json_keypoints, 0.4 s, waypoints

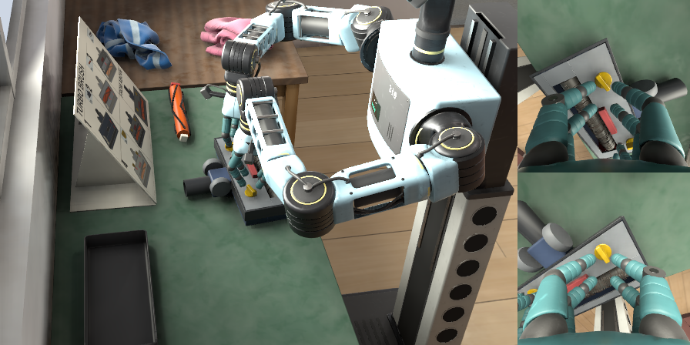R 393 -193 884, -1 0 -100, -45 -89 0, 20, tips 19 -18 131, 19 18 131, -19 17 131, -19 -18 131. L 387 -49 882, 0 0 -100, 95 -31 0, 20, tips 19 18 131, 19 -18 131, -19 -18 131, -19 18 131. Base. Camera 635 1158 1905, -16 -76 -63, -98 18 4
{"right": {"points": [393.9, -193.3, 1004.1, 401.9, -175.6, 884.1, 384.2, -211.2, 884.2], "thumb": [18.6, -18.1, 130.9], "index": [18.6, 18.0, 131.1], "middle": [-18.6, 17.3, 131.3], "ring": [-18.6, -17.9, 131.0]}, "left": {"points": [386.7, -49.5, 1002.3, 406.2, -55.6, 882.3, 367.7, -43.2, 882.3], "thumb": [18.6, 18.2, 130.8], "index": [18.6, -18.4, 131.2], "middle": [-18.6, -17.7, 131.0], "ring": [-18.6, 17.5, 131.0]}, "base": [0.0, 0.0, 0.000]}

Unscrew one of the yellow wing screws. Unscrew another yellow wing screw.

{"right": {"points": [410.0, -183.1, 1002.4, 429.5, -182.1, 882.3, 389.5, -182.8, 882.5], "thumb": [18.6, -18.8, 131.3], "index": [18.6, 18.6, 131.5], "middle": [-18.6, 17.6, 131.4], "ring": [-18.6, -18.2, 131.1]}, "left": {"points": [373.6, -34.8, 1001.5, 377.4, -54.6, 881.5, 370.2, -15.0, 881.5], "thumb": [19.0, 18.0, 130.6], "index": [18.6, -18.2, 131.3], "middle": [-18.6, -18.1, 130.5], "ring": [-18.6, 18.0, 130.5]}, "base": [-0.1, 0.0, 0.000]}
